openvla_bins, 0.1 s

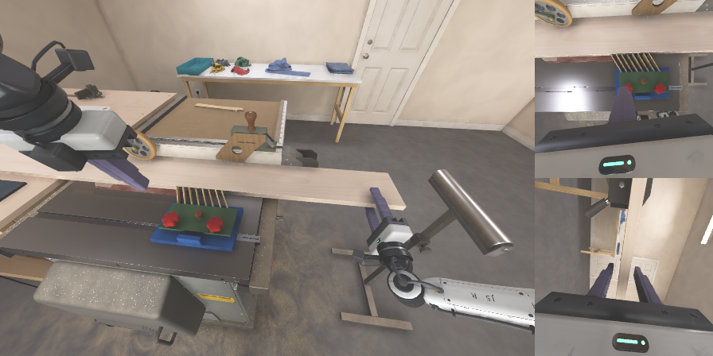R 334 63 574, 12 -69 72, 0 -72 -69, 48. L -260 10 364, 0 47 88, 100 -1 0, 0. Base. Head 0 44. Camera 1373, 0 -72 -69

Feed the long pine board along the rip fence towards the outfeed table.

149 128 128 128 128 128 95 128 128 128 128 128 128 1 128 128 128 128 128
